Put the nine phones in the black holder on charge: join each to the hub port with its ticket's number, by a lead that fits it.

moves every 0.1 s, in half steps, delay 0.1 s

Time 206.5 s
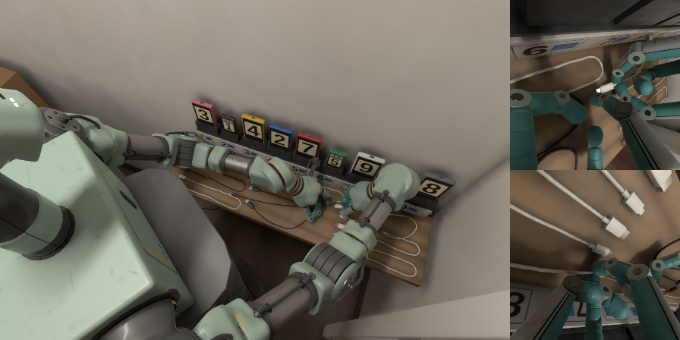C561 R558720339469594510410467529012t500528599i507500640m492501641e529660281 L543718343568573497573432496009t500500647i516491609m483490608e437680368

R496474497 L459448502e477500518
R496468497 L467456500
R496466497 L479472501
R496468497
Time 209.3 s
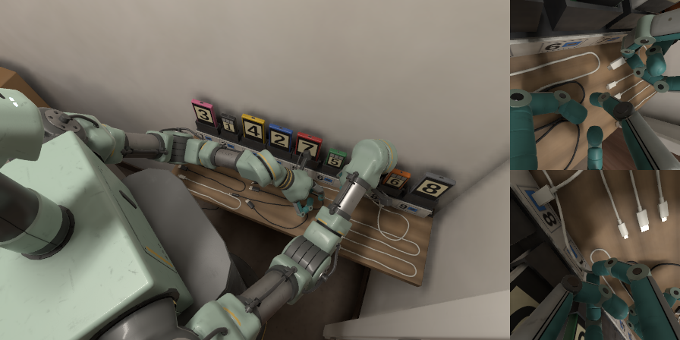C561 R560705346505599513404508474012t500527599i507501640m492501641e516669285 L538710343568573497573432496009t500500647i516491609m483490608e433680370

R520466473526454463500e456552468
R524468462529458464500e456552464
R526470452530462466500e457550461
R528472442529468468500e457546461
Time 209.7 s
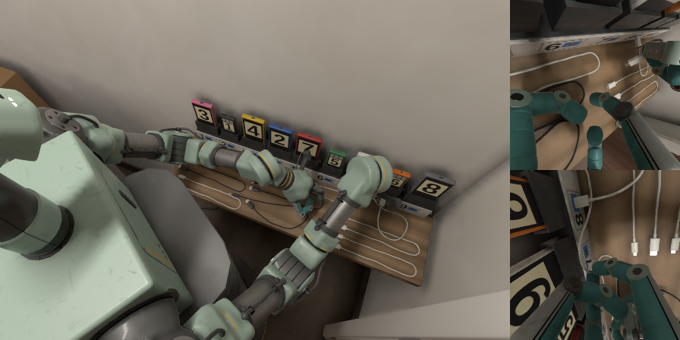C561 R564700342519593532417532455012t500528599i507501640m492501641e508677280 L538710343568573497573432496009t500500647i516491609m483490608e433680370

R527472436528472471500e458542463
R525474428529478473500e459536466
R523478424528482475500e461532470
R519482424524488480500e465526474
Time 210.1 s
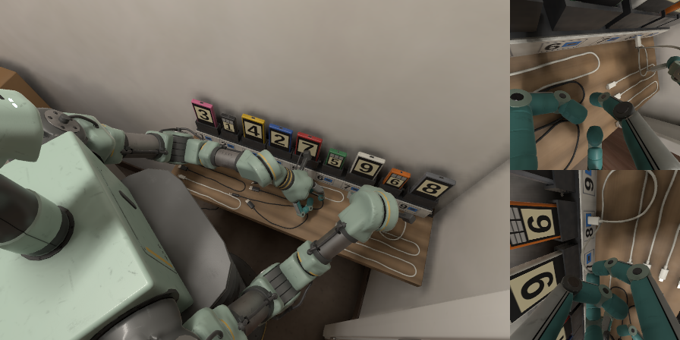C561 R569696332527583549430552451012t500528599i507501640m492501641e500684274 L538710343568573497573432496009t500500647i516491609m483490608e433680370

R515484430519492484500e473518480
R512488441515494486500e480514485
R508490456511496490500e487508491
R504494471508498494500e491506495
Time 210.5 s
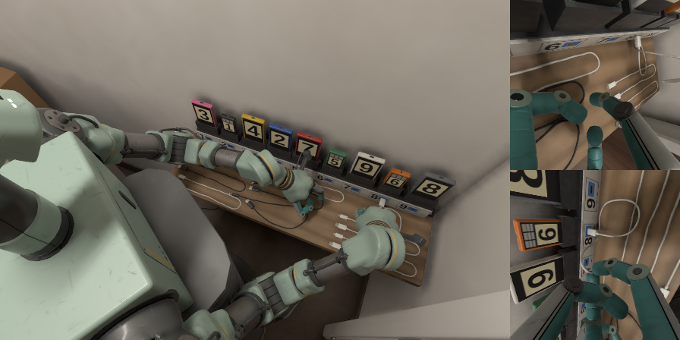C561 R571694322531575558436562454012t500528599i507501640m492501641e496687271 L538710343568573497573432496009t500500647i516491609m483490608e433680370

R501494484
hold
hold
hold
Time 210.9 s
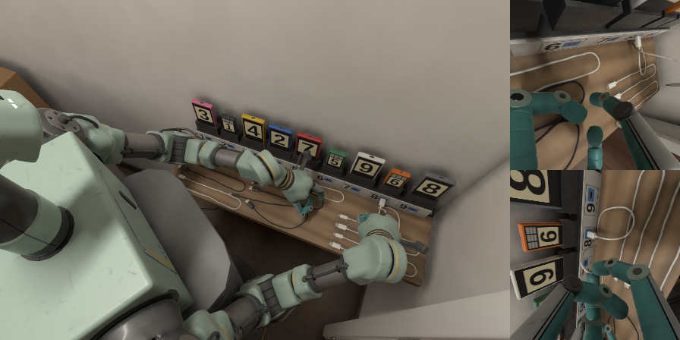C561 R572694320532574560437563455012t500528599i507501640m492501641e495687271 L538710343568573497573432496009t500500647i516491609m483490608e433680370

hold
hold
hold
R498498501
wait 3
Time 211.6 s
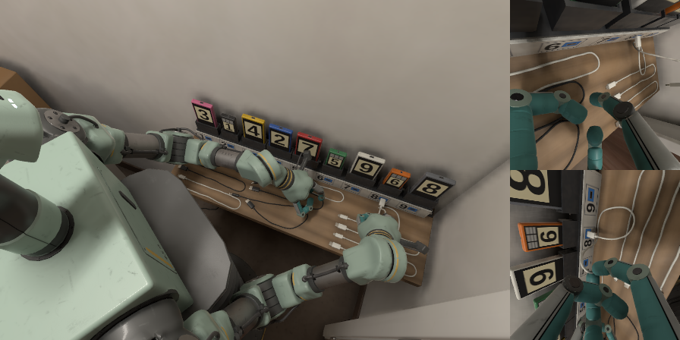C561 R572694320532574560437563455012t500528599i507501640m492501641e495687271 L538710343568573497573432496009t500500647i516491609m483490608e433680370

L500494496503500496500
L501490493507498492500
L504484485515496486500
L505478478524494480500
L506472471532494474500
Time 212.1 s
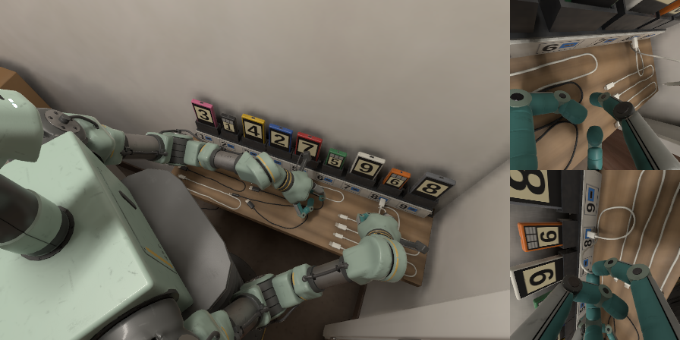C561 R572694321532574560437563455012t500528599i507501640m492501641e495687271 L538709342571570501570429493009t500500647i516491609m483490608e433682367

L507470468534492470500
L509468467535492467500
L509468467537492467500
L509468469537492467500e494524445
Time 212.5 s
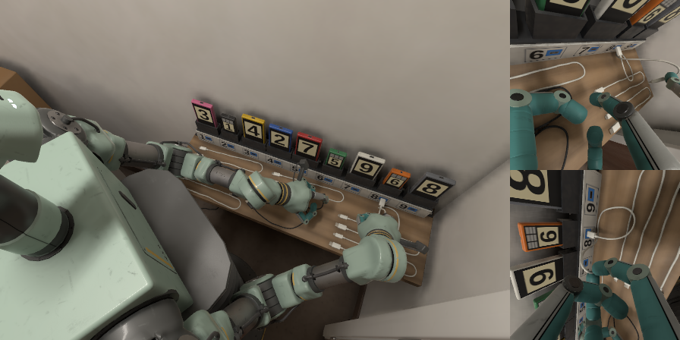C561 R572694320532574560437563455012t500527599i507501640m492501641e495687271 L540704338581556516558421481009t500500647i516491609m483490608e431686359

L509468469537492467500
L509472469535492467500
L508472471534492470500
L507476477526494476500
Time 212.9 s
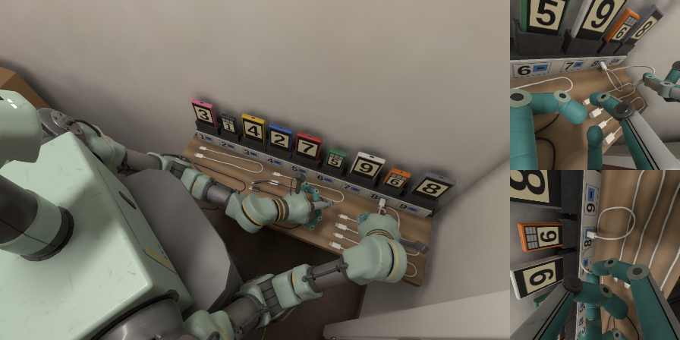C561 R572694320532574560437563455012t500528599i507501640m492501641e495687271 L542699333589536530545417467009t500500647i516491609m483490608e431689351

L503480483520496481500
L502488490
hold
hold
